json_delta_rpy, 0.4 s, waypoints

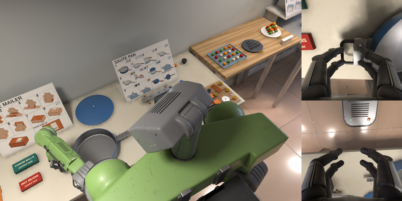R 329 -115 958, 0 0 -100, 0 100 0, 43, tips 18 -30 146, 18 30 147, -18 30 147, -18 -30 147. L 539 378 888, -3 2 -100, 3 -100 -2, 38, tips 18 27 146, 18 -27 146, -18 -27 146, -18 27 146. Base. Camera -183 193 2041, 57 -29 -77, -48 -87 -3

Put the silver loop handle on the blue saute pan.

{"right": {"position": {"x": -0.2, "y": -0.6, "z": 0.0}, "rotation": {"roll": 0.1, "pitch": 0.0, "yaw": 0.0}, "grip": 0.35, "thumb": {"thumb_x": 0.0, "thumb_y": 0.2, "thumb_z": 0.2}, "index": {"index_x": 0.0, "index_y": -0.1, "index_z": 0.0}, "middle": {"middle_x": 0.0, "middle_y": -0.1, "middle_z": 0.0}, "ring": {"ring_x": 0.0, "ring_y": 0.1, "ring_z": 0.0}}, "left": {"position": {"x": -0.2, "y": -0.3, "z": -9.5}, "rotation": {"roll": 0.1, "pitch": -0.1, "yaw": 0.0}, "thumb": {"thumb_x": 0.0, "thumb_y": -0.8, "thumb_z": 0.0}, "index": {"index_x": 0.0, "index_y": -0.3, "index_z": 0.0}, "middle": {"middle_x": 0.0, "middle_y": 0.6, "middle_z": -0.1}, "ring": {"ring_x": 0.0, "ring_y": -0.3, "ring_z": -0.1}}, "base": {"forward": 0.0, "left": 0.1, "turn_left": 0.0}}
